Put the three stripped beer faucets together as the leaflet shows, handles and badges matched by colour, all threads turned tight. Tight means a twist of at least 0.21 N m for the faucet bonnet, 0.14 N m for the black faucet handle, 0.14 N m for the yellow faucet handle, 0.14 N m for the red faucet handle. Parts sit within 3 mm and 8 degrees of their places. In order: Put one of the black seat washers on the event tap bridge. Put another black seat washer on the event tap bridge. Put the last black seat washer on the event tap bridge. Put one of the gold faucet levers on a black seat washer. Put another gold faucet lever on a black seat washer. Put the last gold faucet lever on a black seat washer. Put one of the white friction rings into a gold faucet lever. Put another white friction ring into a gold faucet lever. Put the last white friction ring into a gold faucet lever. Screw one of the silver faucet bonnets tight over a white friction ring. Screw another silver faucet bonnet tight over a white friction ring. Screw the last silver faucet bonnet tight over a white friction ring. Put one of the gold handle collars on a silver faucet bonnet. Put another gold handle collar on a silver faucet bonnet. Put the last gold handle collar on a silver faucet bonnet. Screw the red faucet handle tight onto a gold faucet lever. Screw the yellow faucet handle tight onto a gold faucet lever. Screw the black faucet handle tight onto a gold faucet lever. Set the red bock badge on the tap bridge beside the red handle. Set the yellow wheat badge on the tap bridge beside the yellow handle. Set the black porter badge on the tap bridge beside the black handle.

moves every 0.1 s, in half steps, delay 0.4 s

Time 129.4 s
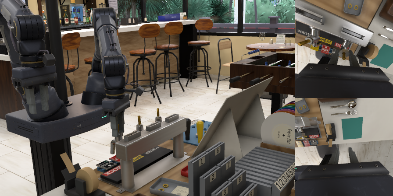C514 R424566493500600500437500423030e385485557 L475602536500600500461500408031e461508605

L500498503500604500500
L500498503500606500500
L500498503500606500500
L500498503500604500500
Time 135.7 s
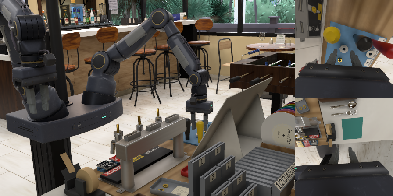C514 R424566493500600500437500423030e385485557 L555633622500600500413500549042e518513656

hold
L499498499
hold
L499498499
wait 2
L499510501
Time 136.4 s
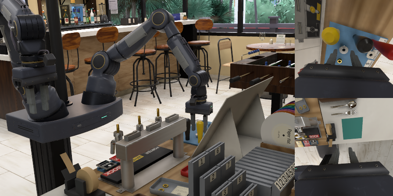C514 R424566493500600500437500423030e385485557 L554633622500600500413500549042e518514656

L497520503
L497524503
L499522501
L499514501
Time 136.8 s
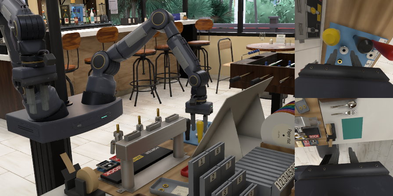C514 R424566493500600500437500423030e385485557 L554633621500600500413500549042e518514655

L499508501
hold
hold
L499498501500500500460
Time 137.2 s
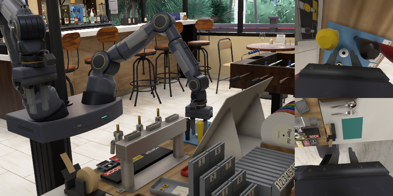C514 R424566493500600500437500423030e385485557 L554638621500600500413500549042e520517654

L499498501500500500460
L500498500500500500460
hold
L499498501500500500466
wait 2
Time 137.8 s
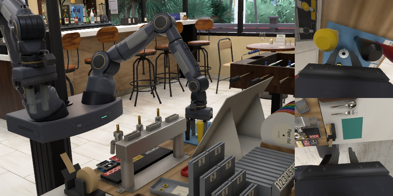C514 R424566493500600500437500423030e385485557 L554639621500600500413500549042e520517654

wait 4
L499482501
L499460501
L497424500
L496398499500494500500
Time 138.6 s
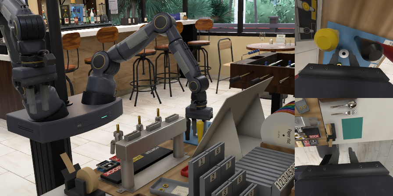C514 R424566493500600500437500423030e385485557 L554639621500600500413500549030e520517654

L487390488500462500500
L472402475499426501500
L459412461500406500500
L449420449501396501500
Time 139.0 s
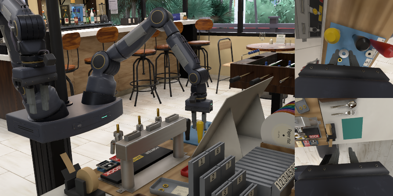C514 R425566493500600500437500423030e385485557 L554627621500600500413500548030e517512656

L440430441500394503500
L437440439499396501500
L435450437500396500500
L432452432500394500500
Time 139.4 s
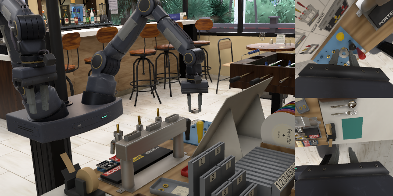C514 R424566493499600500437500423030e385485557 L548606615501600500400501494030e505499657

L429456432500394500500
L428460431500394500500
L429466429499396501500
L428470428499394501500
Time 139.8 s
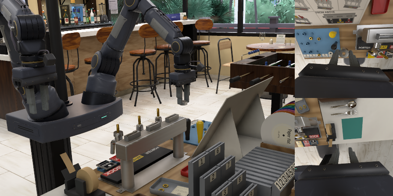C514 R424566493500600500437500423030e385485557 L534594600500600500435500424030e492491649

L426474429500394500500
L425478428500394500500e428508442
L425486428500396500500
L426492429499398501500
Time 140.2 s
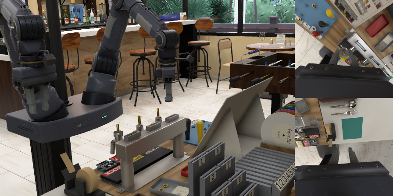C514 R424566493500600500437500423030e385485557 L517585582500600500519500402030e476488637

L432506435497404500500
L443516444499414499500
L465522467500446500500
L484522485499476501500
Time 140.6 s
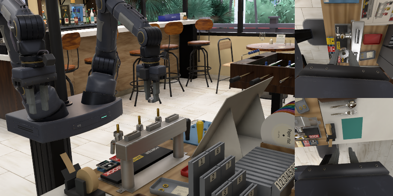C514 R424566493500600500437500423030e385485557 L502582568500600501577501436030e464490628

L494514498499492501500
hold
hold
hold
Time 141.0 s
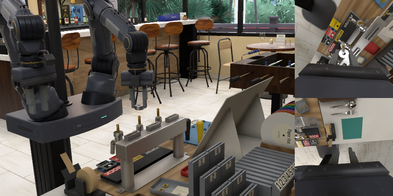C514 R424566492500600500437500423030e385485557 L492586557500600500599500483030e453495618

hold
hold
L500498506
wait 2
L500500503
hold
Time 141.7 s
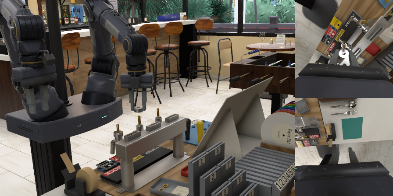C514 R424566493500600500437500423030e385485557 L492587557500600500599500485030e453496617

L500500503
L500508503
L499518504
L499528504
L500532503
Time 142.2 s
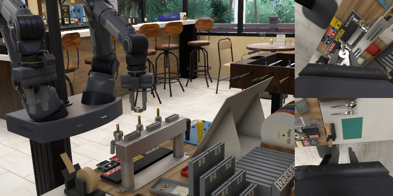C514 R424566493500600500437500423030e385485557 L492587557500600500599500485030e453496617

L500534503
L500534503
L500530503
L500522503499500499500
